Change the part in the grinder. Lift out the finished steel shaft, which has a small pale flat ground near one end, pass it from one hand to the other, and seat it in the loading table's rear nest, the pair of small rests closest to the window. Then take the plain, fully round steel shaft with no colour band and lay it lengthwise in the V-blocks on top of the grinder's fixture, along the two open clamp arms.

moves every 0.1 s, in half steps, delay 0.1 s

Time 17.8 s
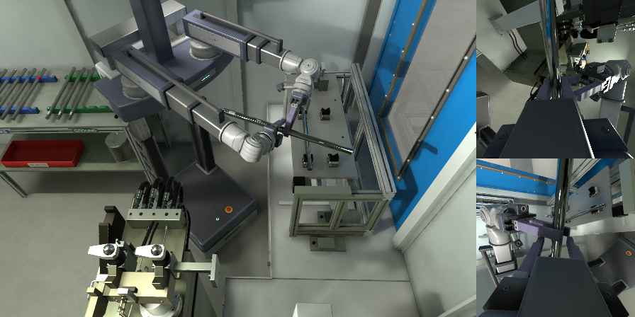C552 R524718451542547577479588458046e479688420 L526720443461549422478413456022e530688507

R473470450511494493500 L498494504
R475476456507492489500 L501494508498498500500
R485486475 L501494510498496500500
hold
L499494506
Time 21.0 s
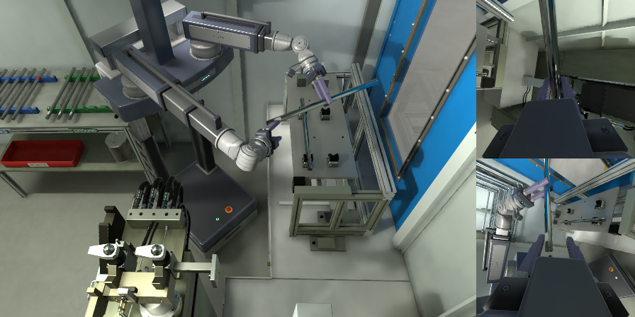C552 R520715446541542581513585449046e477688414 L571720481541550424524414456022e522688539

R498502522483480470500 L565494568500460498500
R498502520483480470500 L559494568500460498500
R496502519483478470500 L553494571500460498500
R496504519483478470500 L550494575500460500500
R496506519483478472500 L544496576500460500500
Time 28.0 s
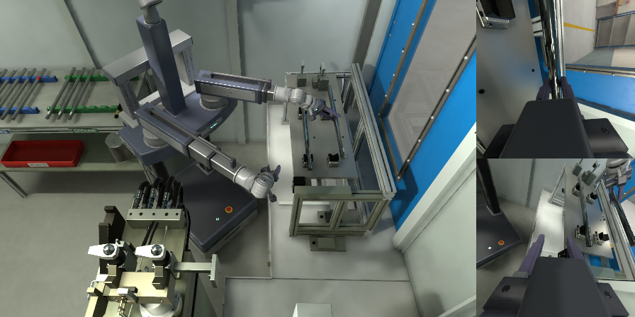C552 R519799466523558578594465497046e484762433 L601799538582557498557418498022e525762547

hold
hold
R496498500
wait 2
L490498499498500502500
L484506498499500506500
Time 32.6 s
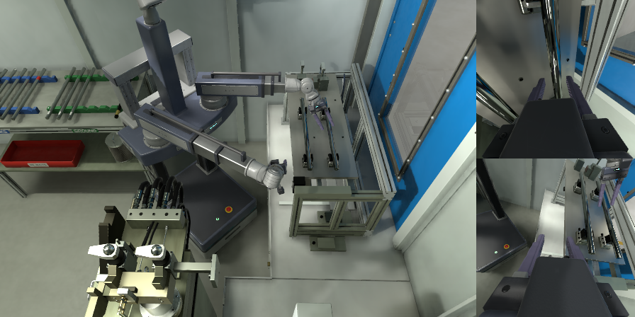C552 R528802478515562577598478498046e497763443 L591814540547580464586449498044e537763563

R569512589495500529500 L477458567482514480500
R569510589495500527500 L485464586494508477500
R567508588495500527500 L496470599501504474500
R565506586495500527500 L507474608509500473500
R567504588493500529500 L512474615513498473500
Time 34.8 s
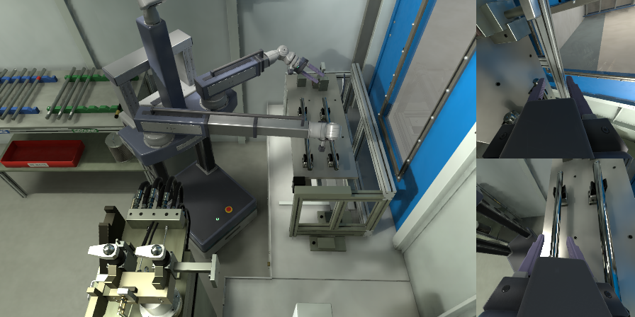C552 R567807529477569569594533498046e556763489 L589792606582546467543411484044e517763613

R500498498
hold
hold
R497504506496500500500
R493510515492498501500
R491522527482494500500
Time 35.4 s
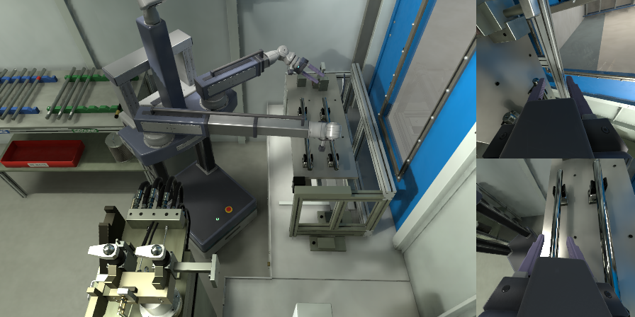C552 R567807529477570567594534497046e556763489 L589792606582546467543411484044e517763613

R487532533474490501500
R485538534468488499500
R487538527466488499500
R488534517464488500500 L498496498
R489530509464488502500
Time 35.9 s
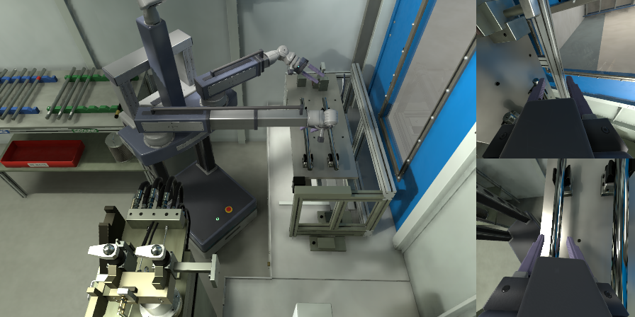C552 R564816537472584547594533498046e556763506 L589792606582546467543411484044e517763613

R490524503466488501500
R490520499466486501500
R491514495466486501500
R495510490468488501500
R497506492474490501500
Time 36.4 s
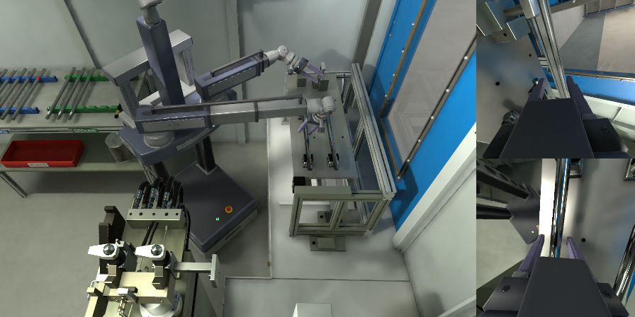C552 R562821537467593516594534498046e557763523 L589792606582546467543411484044e516763613

R497502492478492500500
R497500494486496499500
R499498494490498499500
hold
hold
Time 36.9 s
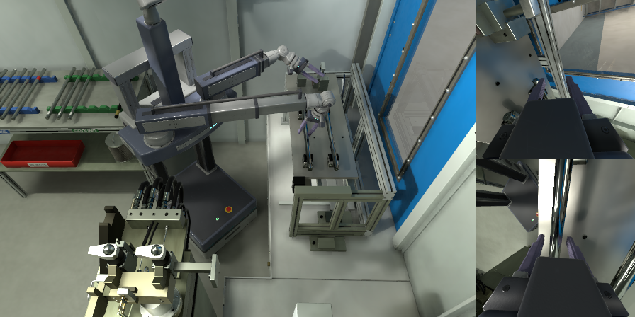C552 R562822536467594501594533497046e558763532 L589792606582546467543411484044e516763613

hold
R498498500500500500460
R498498498500500500460
R498498498500500500460
hold
R500498498502500500460
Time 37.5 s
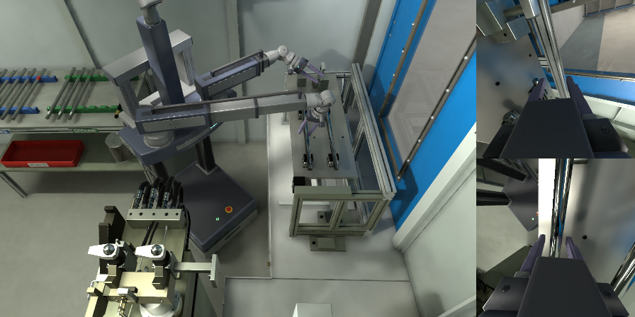C552 R562822536467594501594533497038e558763532 L589792606582546467543411484044e516763613

R500498500500500500467
R500498498500500500500
hold
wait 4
R500496500 L498494498
R500490500 L498488498
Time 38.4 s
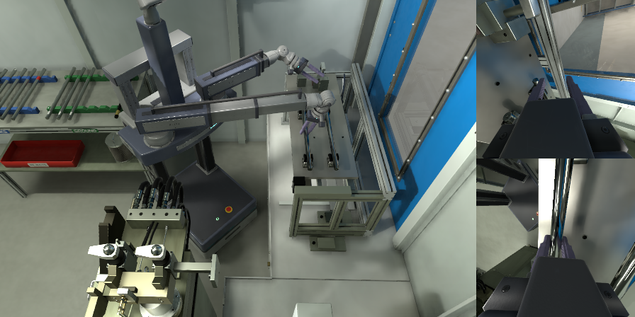C552 R562822536467594501594533497021e558763532 L589792606582546467543411484044e516763613

R500480500e502482502 L498478498e500482500
R498468498e502472500 L498468498e500472500
R496458498e502462500 L498458498e500462500
R498440498e512456501 L498448498e500456500
R500434498e516452500 L498440500e498452500
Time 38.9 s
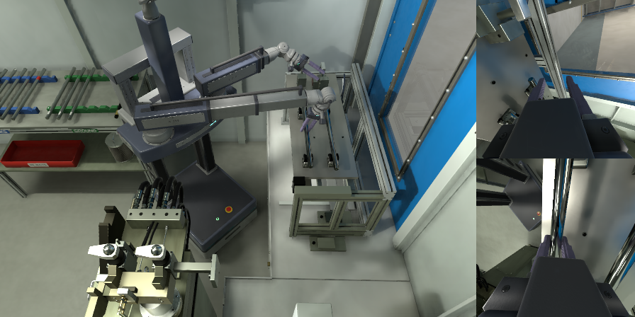C552 R562816536467594501594533498021e557758532 L589786606582546467543411484044e516758613

R502426498e518452500 L498434500e496452500
R500430498e510452501 L498436498e498452500
R498430500e508452501 L498438498502500502500e498452500
R498432500e504452502 L498442498e500452500
R498434500e504452502 L496444498e500452500
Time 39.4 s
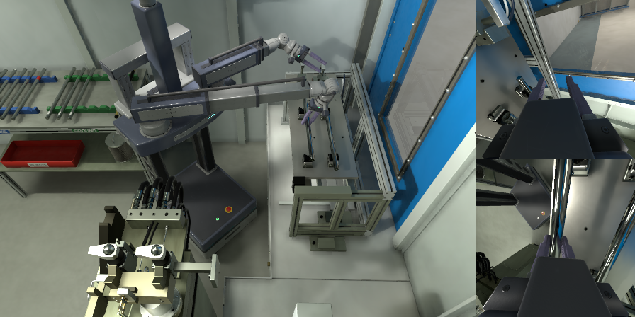C552 R562803536464593501593536498021e559746532 L589773606583544467541410484044e516746613

R498430498e504452502 L496442498e500452500
R498430498e506452501 L498442498e500452500
R500432498e506452501 L498442498e500452502
R500432498e506452501 L498442498e500452502
R500432498e504452502 L498442498e500452502
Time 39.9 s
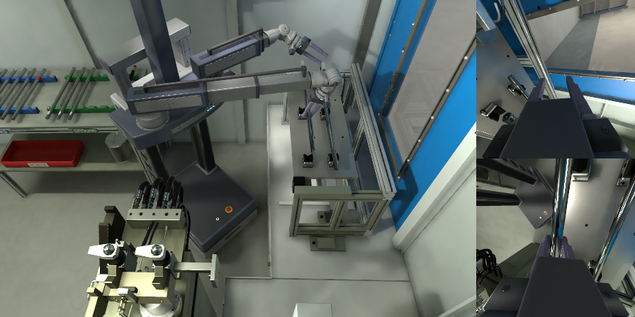C552 R562791536464593501593536498021e559733532 L589760606583545467542410484044e516733613

R498430498e504452502 L498442500e500452502
R498432500e504452502 L498442498e500452502
R498432500e504452502 L496444498e500452500
R498432500e506452501 L496442498e500452500
R500430498e506452501 L498440498e500452502
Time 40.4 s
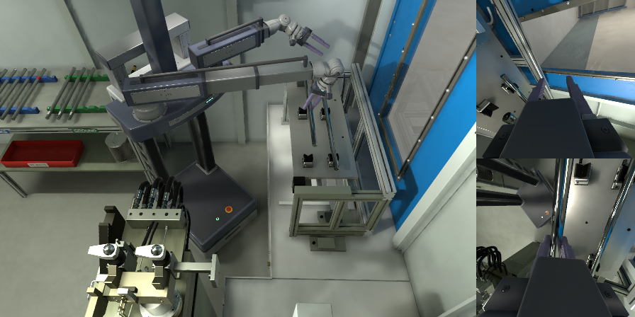C552 R562778536464593501593536498021e559721532 L589748606583545467542411484044e516721613

R500432498e506452501 L498440498e500452502
R500432498e504452502 L498444498e500452502
R498432498e502452502 L496444498e500452502
R498434498e504452502 L496444498e500452502
R498434498e504452502 L498444498e500452502
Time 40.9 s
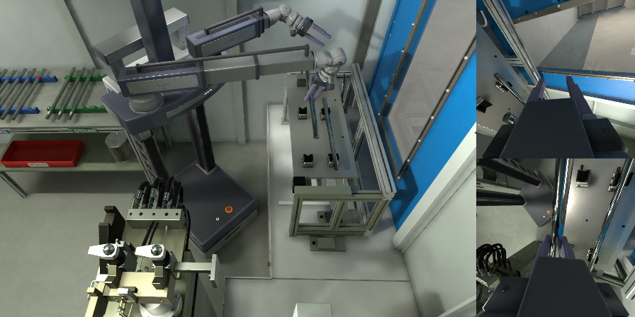C552 R562766536464593501593536498021e559708532 L589735606583545467542411484044e516708613

R498438498e500452502 L498448500e502452502
R498446500e496454502 L498456498e504454500
R498458500e492466503 L496468498e502466500
R498472500e496482502 L496478498e502482500
R500488498e500498500 Le500498502
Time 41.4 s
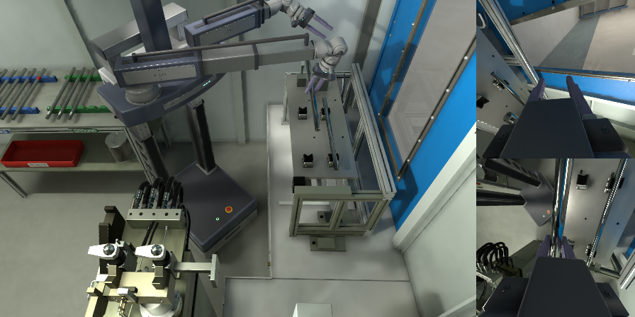C552 R562755536466594501594534498021e558696532 L589725606582547467544412483044e516696612

R500494498e502504500
Re502506500
hold
hold
R489496491500502496500
R480498480499506492500
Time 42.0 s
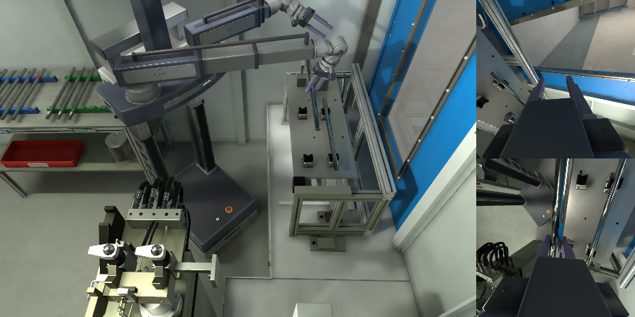C552 R562755536466594501594534498021e558695532 L589725606582547467544412483044e516695612

R466502461499510486500
R454504440498516480500
R441506414498520476500
R435504394495524474500
R435502380493526475500
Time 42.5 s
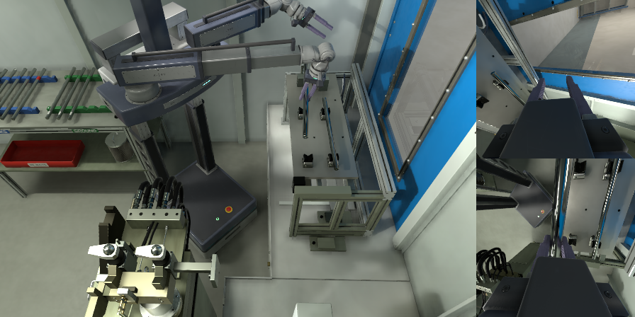C552 R553757525479598503597522487021e541695521 L589725606582547467544412483044e516695612

R439500376494526477500
R443498375494524479500
R447496373492524479500
R448494369490524481500
R448492369490524483500
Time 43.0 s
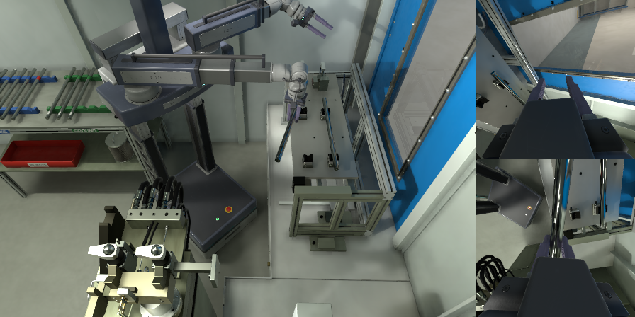C552 R539758495499600501594501465021e514695496 L589725606582547467544412483044e516695613

R449492371490522483500 L498498498
R449490371488524483500
R446488369488524483500
R445486371488524483500
R443484371486524483500
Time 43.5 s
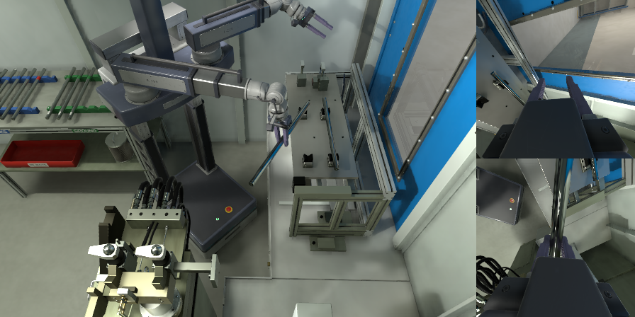C552 R526757462514599491583483447021e493695475 L589725606582547467544412483044e517695613

R439484372484524484500
R435480372482526484500
R433478376482526484500
R429474379480526484500
R426472381478524484500
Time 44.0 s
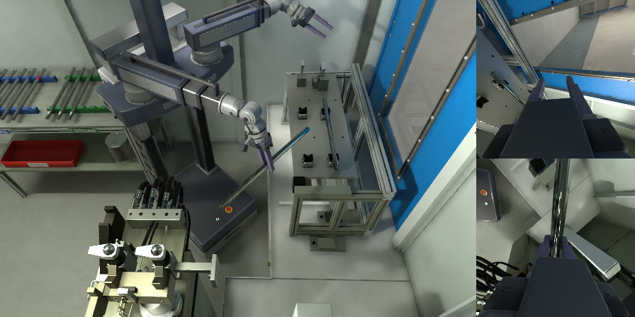C552 R511754430526593475565464433021e473695458 L589725606582547467544412483044e517695613

R420468386476526484500
R416464390476526484500
R409458393474526485500
R405456397472526485500
R402452403471526487500
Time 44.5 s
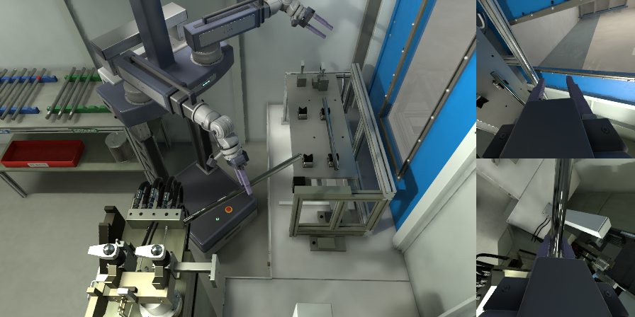C552 R490747401530582451543443430021e453695448 L589725605582547467544412483044e517695613

R400448408469524487500
R397444414469524489500
R393442418469524489500
R389440421469524491500
R390440423469522493500
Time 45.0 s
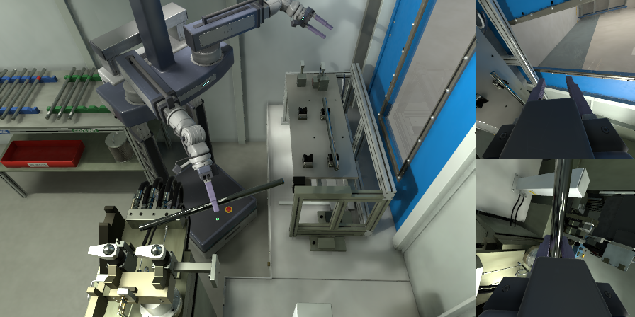C552 R465735378525563426520422440021e434696444 L589725605582547467543411483044e517696613

R390440425471520495500
R390442425471520495500
R390446423474520497500
R389450421476518498500
R391456415480516500500
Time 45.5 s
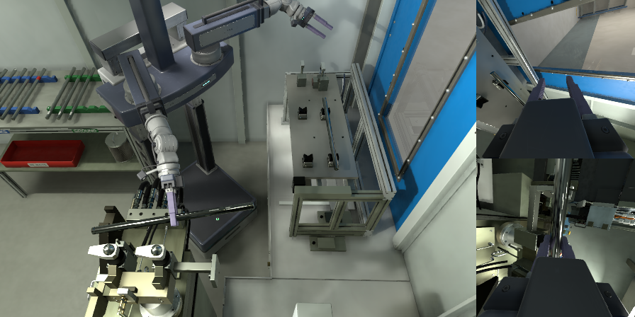C552 R436722359512543410506410458021e419696438 L589725605582546467543411483044e517696613

R397464412484516500500
R406472411488514499500
R419480414492512501500
R436494424498510502500
R454506438506506501500
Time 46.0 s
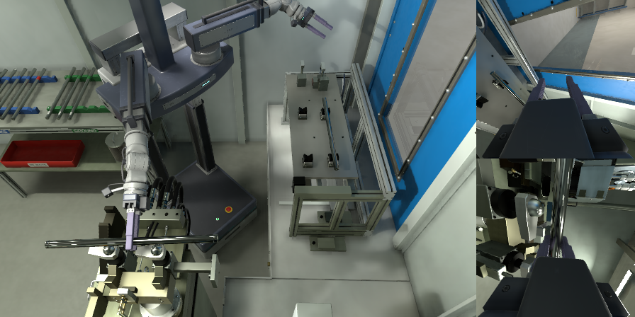C552 R411716337501532405500405468021e405696421 L589725605582546467543411483044e517696613

R471528455516504500500
R481546468526502499500
R490554483530502499500
R495550494528500499500
R500536502522502500500
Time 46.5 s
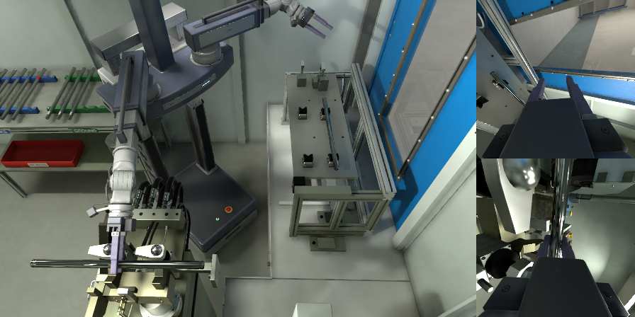C552 R403725325498546411499411454021e401696406 L589725605582547467543411483044e517696613

R503520506514500501500
R503506506
hold
hold
hold
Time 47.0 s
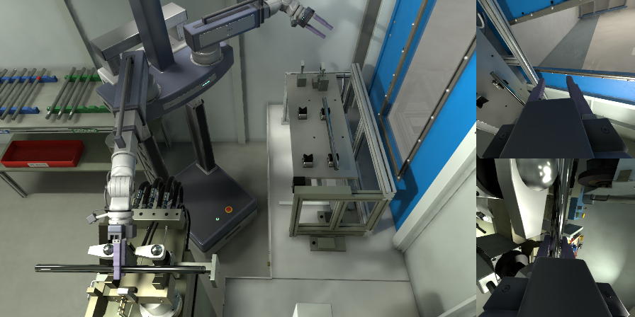C552 R403731325498556417499417444021e401696402 L589725605582547467543411483044e517696613

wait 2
R500502504504500500500
R499510506510500499500
R499524508518500500500
R499534508524500500500
R501536508526502499500
